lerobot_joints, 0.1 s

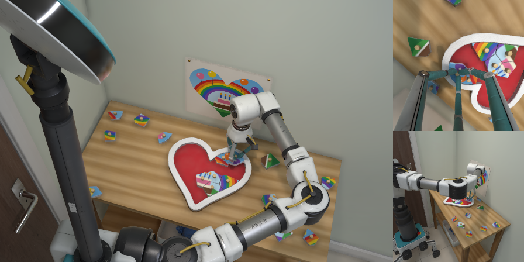R joints 98 59 -90 90 -90 90 108, 578 -305 51, 1 0 -100, -24 97 0, 7, tips 0 -12 199, 6 3 198, -9 5 199. Torso joints 254. Base. Camera -310 -299 1472, 56 9 -82, 19 -98 2
{"j1.pos": 97.8, "j2.pos": 58.6, "j3.pos": -90.1, "j4.pos": 89.7, "j5.pos": -90.2, "j6.pos": 90.0, "j7.pos": 107.5, "grip.pos": 4, "thumb_x.pos": 0.0, "thumb_y.pos": -11.9, "thumb_z.pos": 199.1, "index_x.pos": 6.1, "index_y.pos": 3.4, "index_z.pos": 198.4, "middle_x.pos": -9.4, "middle_y.pos": 4.9, "middle_z.pos": 199.0, "t1.pos": 254.1, "forward.pos": 0.0, "left.pos": 0.0, "turn_left.pos": 0.0}

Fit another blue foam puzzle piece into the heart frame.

{"j1.pos": 96.6, "j2.pos": 58.5, "j3.pos": -90.4, "j4.pos": 89.7, "j5.pos": -90.7, "j6.pos": 88.9, "j7.pos": 107.0, "grip.pos": 0, "thumb_x.pos": 0.0, "thumb_y.pos": -3.3, "thumb_z.pos": 195.7, "index_x.pos": -0.9, "index_y.pos": 0.4, "index_z.pos": 195.4, "middle_x.pos": 0.6, "middle_y.pos": -5.1, "middle_z.pos": 193.0, "t1.pos": 254.1, "forward.pos": 0.0, "left.pos": -0.1, "turn_left.pos": 0.0}
